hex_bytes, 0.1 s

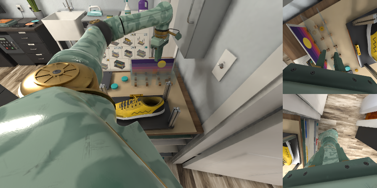R 243 225 -66, 0 100 -1, 39 0 -92, 38. L 97 341 570, 0 100 -1, -59 -1 -81, 26. Base. Head 57 49. Camera 1412, 0 76 65, 100 0 0

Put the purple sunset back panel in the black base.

800800800800800800A7E79578E80E80D7F971AC3D800800800800800
